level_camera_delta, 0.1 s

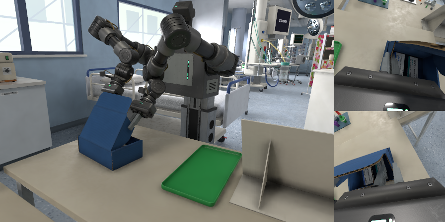R -300 267 1014, -44 76 -47, -72 2 70, 19. L -145 305 856, -48 65 -59, -79 -3 61, 2. Base. Camera 459, 1 27 96, 100 -2 0

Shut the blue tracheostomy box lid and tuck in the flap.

R489493516504499488495 L499500500500500500498 B500500500
